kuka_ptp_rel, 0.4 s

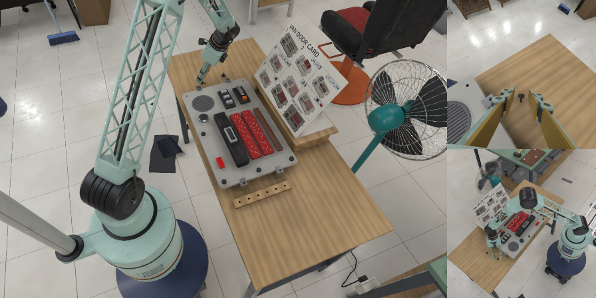R joints 48 41 102 36 44 -120, 654 -482 58, 29 29 -91, 71 -71 0, 40. Torso joints 30. Base. Camera -444 -176 1036, 53 -21 -82, -36 -93 0

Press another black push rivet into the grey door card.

PTP_REL {A1 -0.15, A2 -0.60, A3 -0.21, A4 -0.44, A5 0.60, A6 0.78}
